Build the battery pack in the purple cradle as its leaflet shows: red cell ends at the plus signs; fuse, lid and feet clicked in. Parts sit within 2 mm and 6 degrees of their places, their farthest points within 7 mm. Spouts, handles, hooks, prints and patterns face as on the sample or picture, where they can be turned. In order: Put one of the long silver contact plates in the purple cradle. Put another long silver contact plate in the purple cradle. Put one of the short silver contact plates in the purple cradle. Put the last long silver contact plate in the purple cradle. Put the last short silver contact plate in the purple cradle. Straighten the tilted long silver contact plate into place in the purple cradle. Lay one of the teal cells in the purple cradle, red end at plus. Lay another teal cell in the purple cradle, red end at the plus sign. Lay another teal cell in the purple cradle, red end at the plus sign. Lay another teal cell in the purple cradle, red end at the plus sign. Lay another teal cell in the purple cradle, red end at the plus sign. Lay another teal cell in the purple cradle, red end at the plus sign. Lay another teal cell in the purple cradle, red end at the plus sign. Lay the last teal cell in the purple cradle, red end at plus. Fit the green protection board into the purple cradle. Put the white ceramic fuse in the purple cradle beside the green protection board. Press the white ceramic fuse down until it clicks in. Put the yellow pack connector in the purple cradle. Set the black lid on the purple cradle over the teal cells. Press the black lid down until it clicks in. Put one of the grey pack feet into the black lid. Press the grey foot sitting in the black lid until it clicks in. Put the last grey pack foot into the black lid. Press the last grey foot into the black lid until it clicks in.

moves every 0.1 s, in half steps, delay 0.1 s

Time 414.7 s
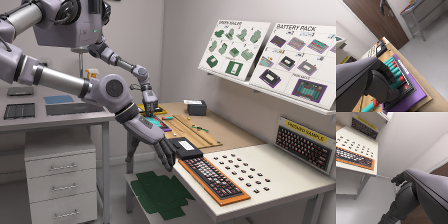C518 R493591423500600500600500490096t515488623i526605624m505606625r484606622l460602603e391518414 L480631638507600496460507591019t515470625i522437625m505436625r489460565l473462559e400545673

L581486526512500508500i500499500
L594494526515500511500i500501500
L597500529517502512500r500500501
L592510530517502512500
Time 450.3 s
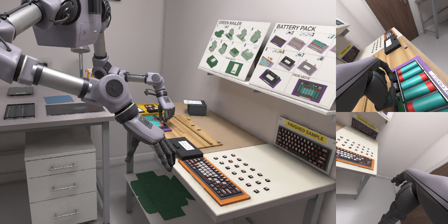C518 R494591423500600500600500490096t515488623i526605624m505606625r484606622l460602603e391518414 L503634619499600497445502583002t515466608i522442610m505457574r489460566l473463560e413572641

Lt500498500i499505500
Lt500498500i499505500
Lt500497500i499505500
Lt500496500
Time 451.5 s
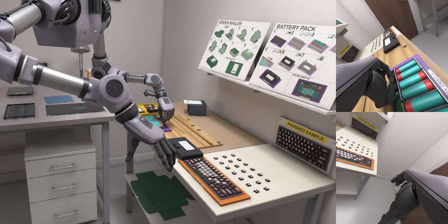C518 R494591423500600500600500490096t515488623i526605624m505606625r484606622l460602603e391518414 L502636619500600499445501583000t515460607i521450609m505457571r489460563l473463557e412572640

Lm500500497l500500498
L497508500m500500497r500500497l500500498
L497516500t502492496m500500497r500500497l500500498
L496524498m500500497l500499498
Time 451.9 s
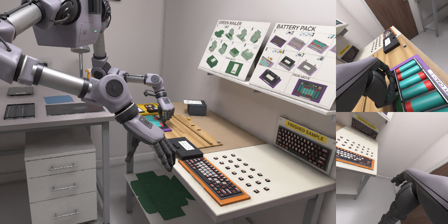C518 R494591423500600500600500490096t515488623i526605624m505606625r484606622l460602603e391518414 L502636619500600499445501583000t515460608i521450609m505457568r489460560l473463555e412572639

L493532498m500500497r500499498l500499498
L493532498m500500497r500499498l500499498
Lt502492499m500499498l500499498
L492526499m500499498r500499499
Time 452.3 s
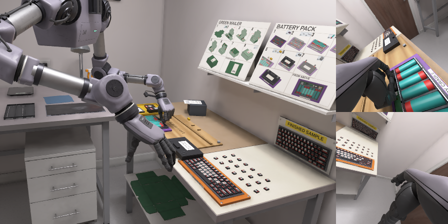C518 R494591423500600500600500490096t515488623i526605624m505606625r484606622l460602603e391518414 L502637618501600499445501583000t515460605i521452606m505456564r488459557l473461552e412573639

L493518501m500499499l500499499
L494510499
L496502501r500499499l500499499
L497500500
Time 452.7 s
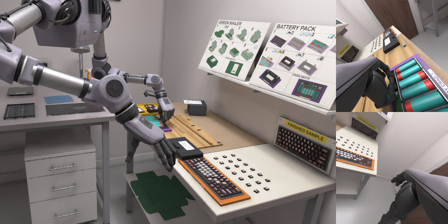C518 R494591423500600500600500490096t515488623i526605624m505606625r484606622l460602603e391518414 L502636619500600499445500583000t515459607i521452608m505455563r488458556l472460551e412573639

L497500500t502493497r500499499
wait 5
L498502501
hold
hold
hold
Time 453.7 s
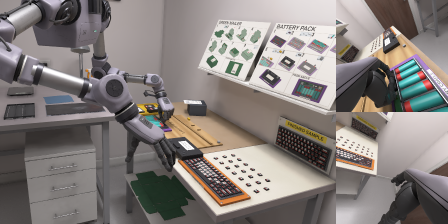C518 R494591423500600500600500490096t515488623i526605624m505606625r484606622l460602603e391518414 L502636619500600499445501583000t514459607i521451609m505455563r488457556l472460551e412572640

L496484508500498500500t502495498i500504497r500500501l500500501
L494468521500496500500t502504500i501494500m500501505r500502504l500501504
L488472551500492500500t501514502i502483501m500499507r500503507l501503506
L483486579500488500500t501518501i502480501m500501510r500501506l500501505
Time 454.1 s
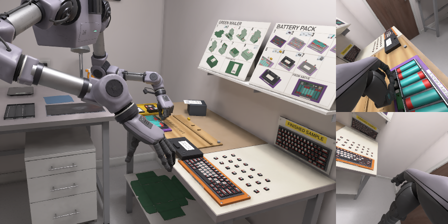C518 R494591423500600500600500490096t515488623i526605624m505606625r484606622l460602603e391518414 L501632624500600499442500582000t516463608i522445609m505456567r488459559l473461554e409569647

L478494596499486498500r500501506l500501505
L477498600499486498500r500500504
L475500599499486498500m500500502
L474502600500484500500
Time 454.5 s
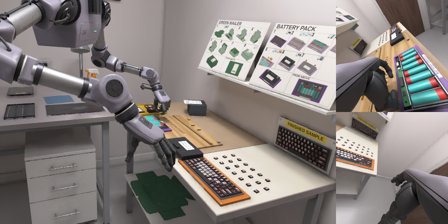C518 R494591423500600500600500491096t515488623i526605624m505606625r484606622l460602603e391518414 L496631644501600499434501575019t516477609i523430610m505457574r489460565l473462559e406554667

L475500601500484500500r500500501l500500501
L475500601500486500500
L477500600499486498500
L475502599499484498500
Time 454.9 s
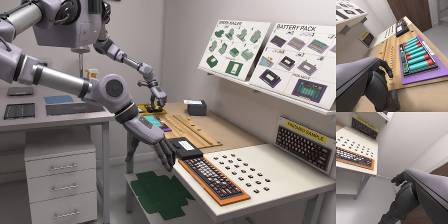C518 R494591423500600500600500491096t515488623i526605624m505606625r484606622l460602603e391518414 L490631666501600498426502568019t516477609i523430610m505457575r489460566l473462560e407537680

L476502596500484500500
L476504593500486500500
L482510575500490500500
L487518547500494500500
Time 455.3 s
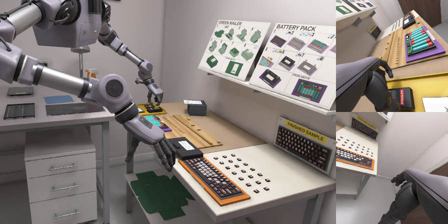C518 R494591423500600500600500490096t515488623i526605624m505606625r484606622l460602603e391518414 L486632685502600499420502560019t516477609i523430610m505457575r489460566l473462560e410529685

L494516521498496501500
L498506504
hold
hold
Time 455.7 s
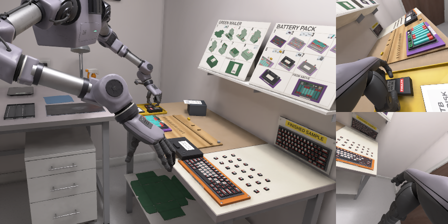C518 R494591423500600500600500490096t515488623i526605624m505606625r484606622l460602603e391518414 L485634687502600498419503558019t516477609i523430610m505457575r489460566l473462560e411531684

hold
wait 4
B499501496
B498505486
L500498500 B497510472
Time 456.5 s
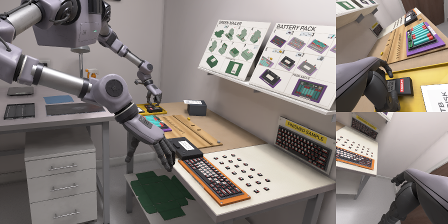C518 R492591422500600500599500490096t515488623i526605624m505606625r484606622l460602603e389518415 L486634687501600498419502559019t516477609i523430610m505457575r489460566l473462560e412531684

L501498502 B496515457
B494519445
B493523435
B493525429
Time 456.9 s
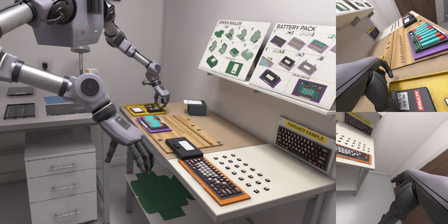C518 R473591418500600500597500476096t515488623i526605624m505606625r484606622l460602603e367518427 L502634681501600498428502569019t516477609i523430610m505457575r489460566l473462560e431531689

B493526426
B493525427
B493524429
B494521439
